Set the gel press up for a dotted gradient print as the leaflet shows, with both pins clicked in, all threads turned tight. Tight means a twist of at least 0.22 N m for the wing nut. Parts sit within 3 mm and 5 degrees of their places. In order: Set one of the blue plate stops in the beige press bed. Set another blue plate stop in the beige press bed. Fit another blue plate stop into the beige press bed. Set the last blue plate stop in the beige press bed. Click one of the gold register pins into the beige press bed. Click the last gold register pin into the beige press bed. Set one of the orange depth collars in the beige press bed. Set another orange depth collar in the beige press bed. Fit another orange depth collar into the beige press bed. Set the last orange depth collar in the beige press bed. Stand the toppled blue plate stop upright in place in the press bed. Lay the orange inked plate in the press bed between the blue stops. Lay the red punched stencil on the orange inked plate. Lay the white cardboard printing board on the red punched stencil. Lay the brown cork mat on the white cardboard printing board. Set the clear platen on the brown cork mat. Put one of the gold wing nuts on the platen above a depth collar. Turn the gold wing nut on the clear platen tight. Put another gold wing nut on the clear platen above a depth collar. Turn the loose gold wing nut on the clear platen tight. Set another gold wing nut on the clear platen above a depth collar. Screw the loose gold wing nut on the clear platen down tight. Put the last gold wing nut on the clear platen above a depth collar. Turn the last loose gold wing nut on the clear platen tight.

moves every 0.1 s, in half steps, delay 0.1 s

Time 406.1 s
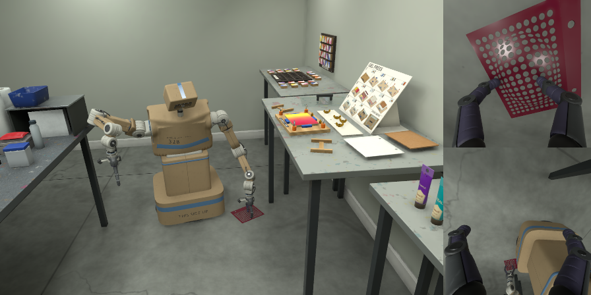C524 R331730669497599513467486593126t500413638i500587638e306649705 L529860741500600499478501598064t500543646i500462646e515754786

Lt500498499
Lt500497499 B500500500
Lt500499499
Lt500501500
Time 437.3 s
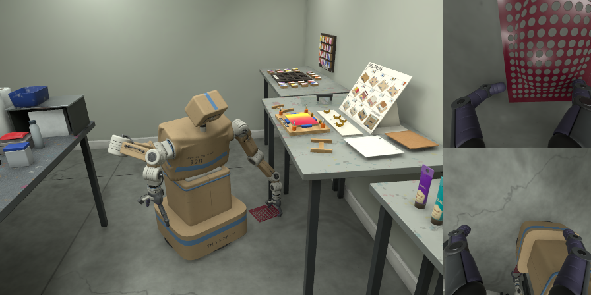C524 R408730566492599511436486575126t500413638i500587638e371649590 L577864739501600499459501591107t500598631i500474630e542750748

Lt500495503
Lt500489508
L499500501t500482512
Lt500478514
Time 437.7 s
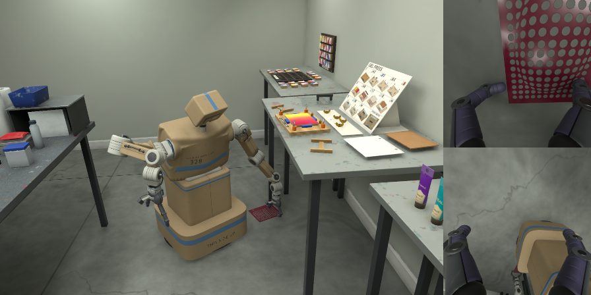C524 R408730566492599511436486575126t500413638i500587638e371649590 L577865739501600500459500591106t500597632i500474630e543750747

Lt500477514
Lt500476514
hold
Lt500483509
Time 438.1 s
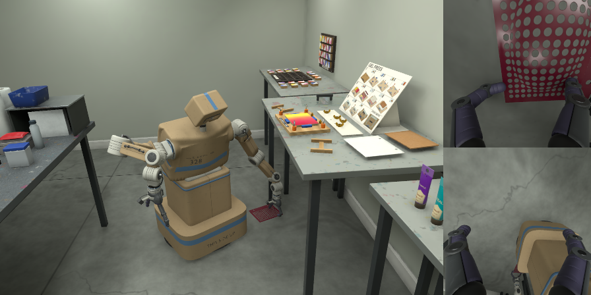C524 R407730566492599511436486575126t500413638i500587638e371649590 L577864740500600503459497591099t500590638i500474630e543750747

Lt500491505
L497502492t500499500
L498500493t500505496
L498498496t500509493
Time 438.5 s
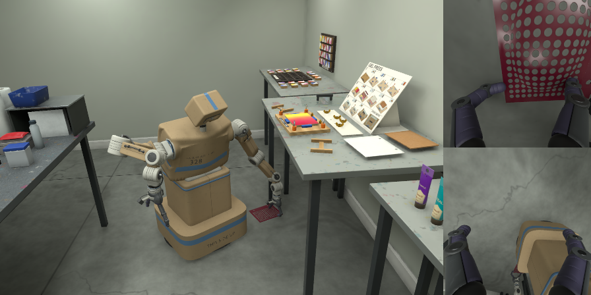C524 R408730566492599511436486575126t500413638i500587638e371649590 L577864739500600502459498591101t500592637i500474630e543750747

Lt500510491
hold
Lt500501498
Lt500495503
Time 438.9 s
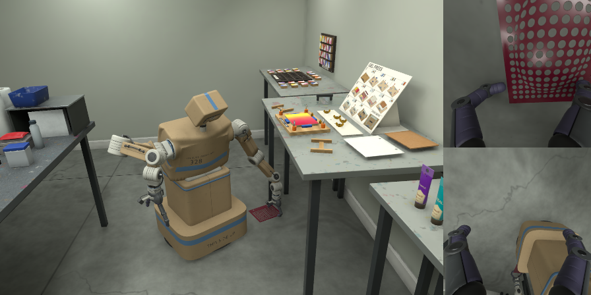C524 R408730566492599511436486575126t500413638i500587638e371649590 L577864739501600499459501591111t500602628i500474630e543750748

L499498499
hold
Lt500498501
L500498500t500490507
Lt500482511
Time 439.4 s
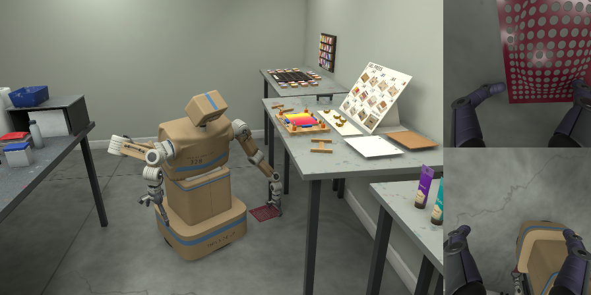C524 R408730566492599511436486575126t500413638i500587638e371649590 L577864739501600499459501591106t500597631i500474630e542750748

L500498500t500477514
L499500501t500479513
L497500503t500480512
L497502503
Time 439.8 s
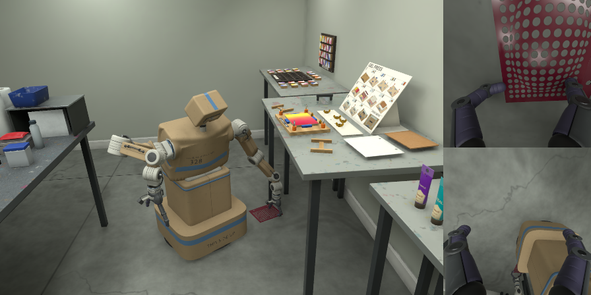C524 R407730566492599511436486575126t500413638i500587638e371649590 L577863740500600501459499591097t500588638i500474630e542750748

L497502503t500488506
L497502503t500498501
L497500503t500509494
L499500501t500517487
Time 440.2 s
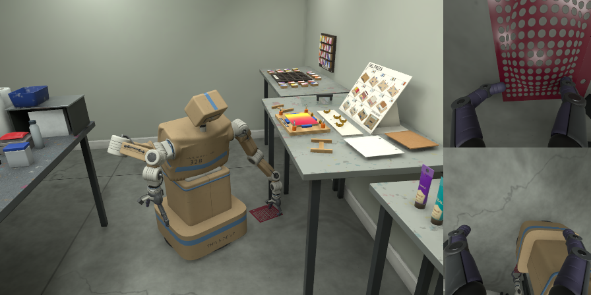C524 R407730566492599511436486575126t500413638i500587638e371649590 L577863741500600502459498591093t500584642i500474630e542749750

Lt500520483
Lt500515487
L499496501t500505496
Lt500501500
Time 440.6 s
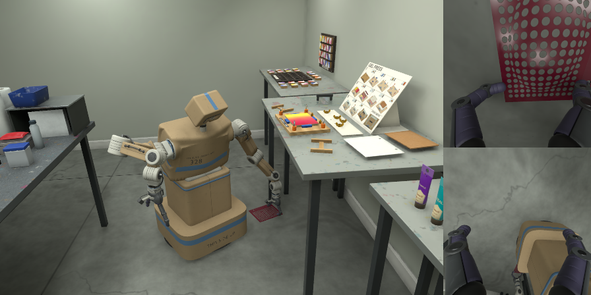C524 R408730566492599511436486575126t500413638i500587638e371649590 L576863741501600499459501591110t500601629i500474630e541749750

Lt500497503
Lt500496503
Lt500496503
Lt500481512i500495500
Lt500462516
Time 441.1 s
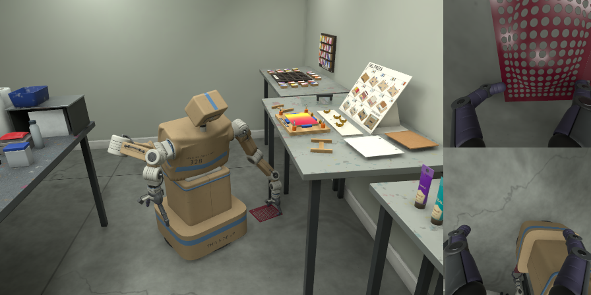C524 R408730566492599511436486575126t500413638i500587638e371649590 L576863741501600499459502591109t500600630i500474630e541749751

Lt500465513
Lt500471508
Lt500475505i500499500
Lt500476504
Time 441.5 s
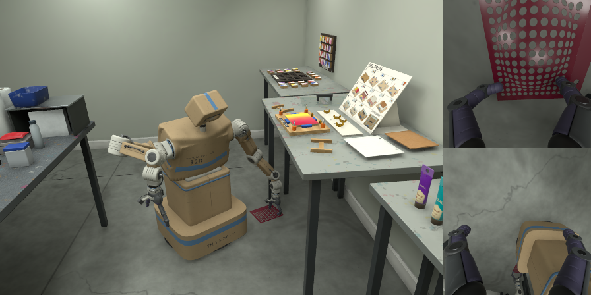C524 R407730566492599511436486575126t500413638i500587638e371649590 L576862742500600501459499591088t500574642i500470630e541749751

Lt500476503
Lt500476502
Lt500476498
Lt500477496
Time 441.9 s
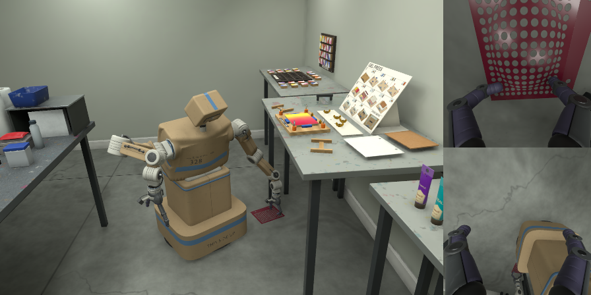C524 R407730566492599511436486575126t500413638i500587638e371649590 L576862742500600502459498591076t500562644i500469630e541749751

Lt500480493
Lt500483490
Lt500491494
Lt500495496
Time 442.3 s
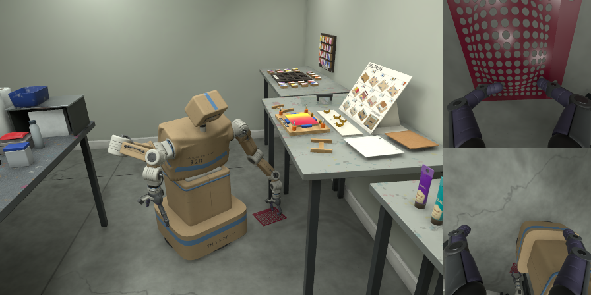C524 R408730566492599511436486575126t500413638i500587638e371649590 L577862741500600501459499591053t500539637i500469630e541749751

Lt500498497
Lt500497496
Lt500498500i500503499
Lt500495501i500509497
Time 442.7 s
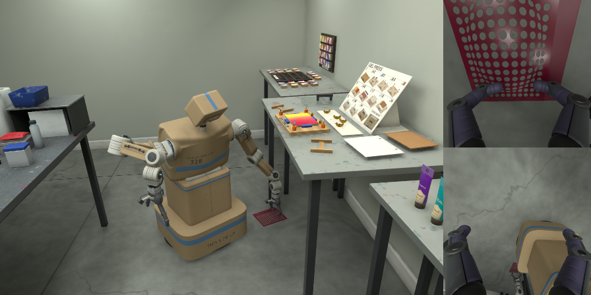C524 R408730566492599511436486575126t500413638i500587638e371649590 L576863741501600499459501591048t500534631i500469630e541749751

Lt500499500i500500501
Lt500499498i500497501
Lt500501498
hold
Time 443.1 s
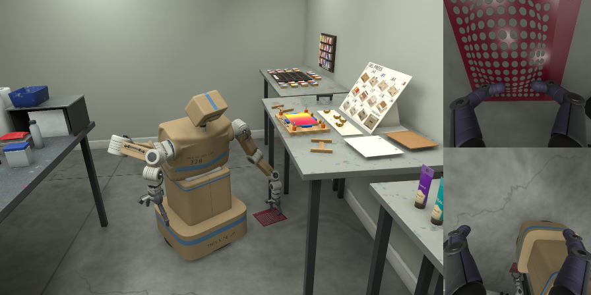C524 R408730566492599511436486575126t500413638i500587638e371649590 L576863741501600499459502591043t500531631i500472630e541749751

hold
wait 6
L479496499503502503500
L458496502507502504500
L439496504512502505500
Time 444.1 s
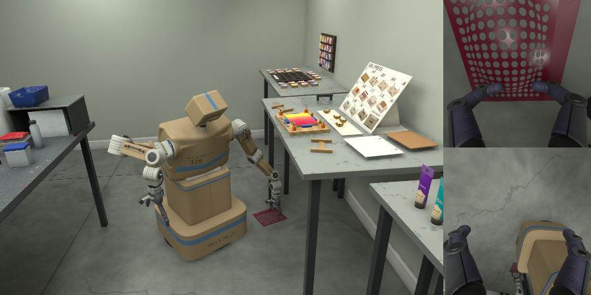C524 R408730566492599511436486575126t500413638i500587638e371649590 L575863741500600499459501591046t500531630i500469631e540749752

L438496502513500507500
L446500502512500505500
L462502503507500504500
L480506501
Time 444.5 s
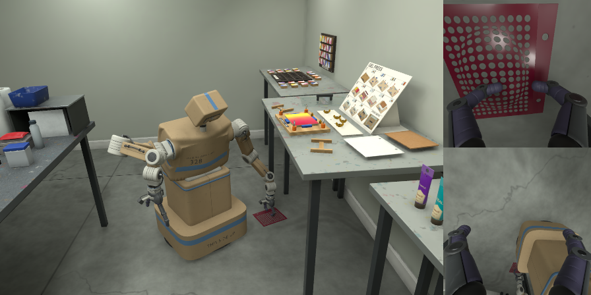C524 R408730566492599511436486575126t500413638i500587638e371649590 L563863742497600508460491591046t500531630i500469631e532750756

L494506500
L500504500
hold
L500500500
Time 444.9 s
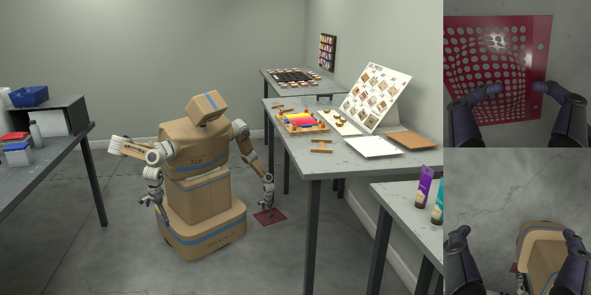C524 R408730566492599511436486575126t500413638i500587638e371649590 L561864742496600509460490591046t500531630i500469630e531751755

hold
hold
L500500500i500499501
hold
hold
L500502500i500499502
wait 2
Li500498502
hold
L497500503i500497503
L495500512
L491502519
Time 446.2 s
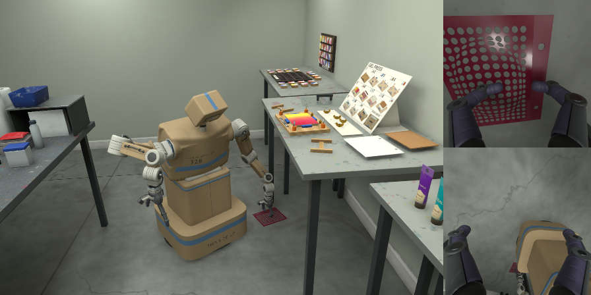C524 R408730566492599511436486575126t500413638i500587638e371649590 L561864742496600509460491591046t500532630i500469630e531751755

L488502525
L487500526
L487500523
L487500523
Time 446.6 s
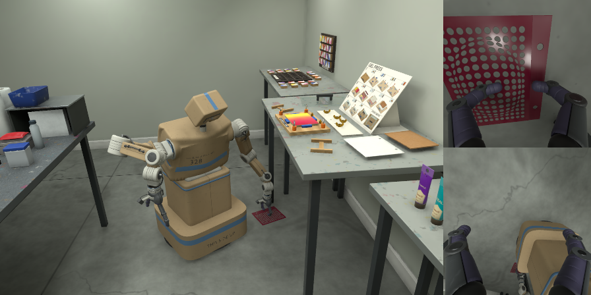C524 R408730566492599511436486575126t500413638i500587638e372649590 L559864746496600508460491591047t500532630i500468631e530750757

L488500525
L488500525
L488500525
L488500525i500500501
